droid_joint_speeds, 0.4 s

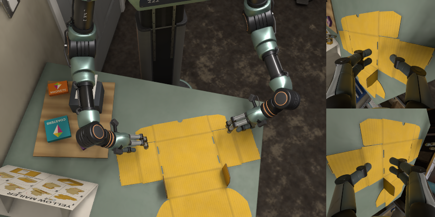R joints -2 15 87 53 -86 -94, 405 -191 79, 1 61 -79, -1 79 61, 40, tips 0 -30 146, 12 28 147, -12 28 147. L joints -1 14 87 51 -87 -94, 406 181 80, 0 -61 -79, 1 79 -61, 40, tips 0 30 146, 12 -28 147, -12 -28 147. Torso joints 881. Base. Camera 843 -203 1278, -43 10 -90, 20 98 1

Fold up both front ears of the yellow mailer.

[-0.24, -0.03, -0.05, -0.03, 0.11, -0.32, 0.68, 0.000, 0.000, 0.000, 0.000, 0.000, 0.000, 0.000, 0.000, 0.000, -0.25, -0.03, -0.05, -0.04, 0.11, -0.31, 0.68, 0.000, 0.000, 0.000, 0.000, 0.000, 0.000, 0.000, 0.000, 0.000, 0.000, 0.000, 0.000, 0.000]
